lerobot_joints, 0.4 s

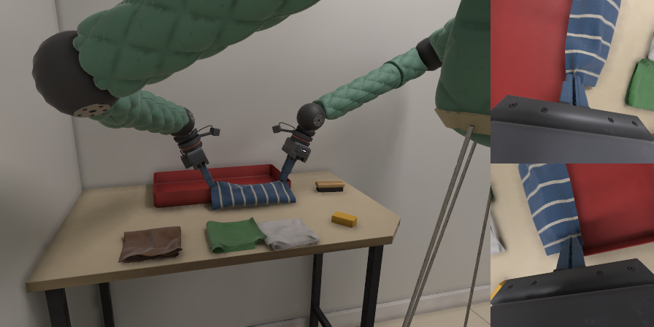R joints 69 43 -105 110 57 -46 15, 674 -83 67, 19 36 -91, 88 -47 0, 2. L joints 62 38 -86 86 92 -67 -74, 775 133 68, -19 -36 -91, -90 44 1, 3. Torso joints 865. Base. Camera -55 697 417, 73 -62 -28, -65 -76 0
{"right_j1.pos": 69.0, "right_j2.pos": 43.4, "right_j3.pos": -104.6, "right_j4.pos": 109.7, "right_j5.pos": 57.2, "right_j6.pos": -45.5, "right_j7.pos": 15.0, "right_grip.pos": 2, "left_j1.pos": 62.0, "left_j2.pos": 38.5, "left_j3.pos": -86.1, "left_j4.pos": 85.9, "left_j5.pos": 92.3, "left_j6.pos": -67.2, "left_j7.pos": -74.4, "left_grip.pos": 2, "t1.pos": 865.5, "forward.pos": 0.0, "left.pos": 0.0, "turn_left.pos": 0.0}

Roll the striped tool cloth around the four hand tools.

{"right_j1.pos": 69.0, "right_j2.pos": 43.4, "right_j3.pos": -104.4, "right_j4.pos": 110.7, "right_j5.pos": 56.5, "right_j6.pos": -46.5, "right_j7.pos": 16.1, "right_grip.pos": 5, "left_j1.pos": 62.0, "left_j2.pos": 39.3, "left_j3.pos": -86.1, "left_j4.pos": 87.4, "left_j5.pos": 91.9, "left_j6.pos": -67.3, "left_j7.pos": -73.6, "left_grip.pos": 0, "t1.pos": 865.5, "forward.pos": 0.0, "left.pos": 0.0, "turn_left.pos": 0.0}
